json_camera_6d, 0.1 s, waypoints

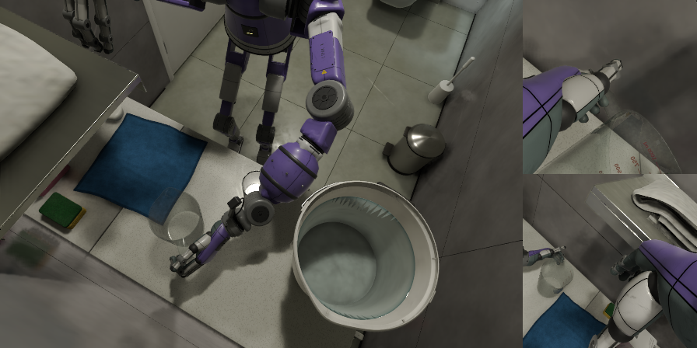R -223 -246 475, -5 38 92, -25 89 -38, 96, tips 15 -12 123, 21 106 124, 4 106 125, -13 107 122. L -212 165 713, -98 -7 19, 11 -97 22, 0, tips 64 -96 79, 23 -81 105, 5 -84 111, -13 -78 106. Camera 834, 5 -38 -92
{"right": {"position": [-0.223, -0.246, 0.475], "rotation": [0.966, 0.253, -0.051, -0.253, 0.889, -0.383], "gripper": 0.096, "thumb": [0.015, -0.012, 0.123], "index": [0.021, 0.106, 0.124], "middle": [0.004, 0.106, 0.125], "ring": [-0.013, 0.107, 0.122]}, "left": {"position": [-0.212, 0.165, 0.713], "rotation": [-0.172, -0.241, -0.955, 0.111, -0.968, 0.224], "gripper": 0.000, "thumb": [0.064, -0.096, 0.079], "index": [0.023, -0.081, 0.105], "middle": [0.005, -0.084, 0.111], "ring": [-0.013, -0.078, 0.106]}}

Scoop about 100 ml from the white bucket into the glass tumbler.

{"right": {"position": [-0.223, -0.246, 0.475], "rotation": [0.966, 0.252, -0.051, -0.252, 0.889, -0.382], "gripper": 0.096, "thumb": [0.015, -0.012, 0.123], "index": [0.021, 0.106, 0.124], "middle": [0.004, 0.106, 0.125], "ring": [-0.013, 0.107, 0.122]}, "left": {"position": [-0.212, 0.166, 0.715], "rotation": [-0.174, -0.247, -0.953, 0.111, -0.967, 0.231], "gripper": 0.000, "thumb": [0.064, -0.096, 0.079], "index": [0.023, -0.081, 0.105], "middle": [0.005, -0.084, 0.111], "ring": [-0.013, -0.078, 0.106]}}
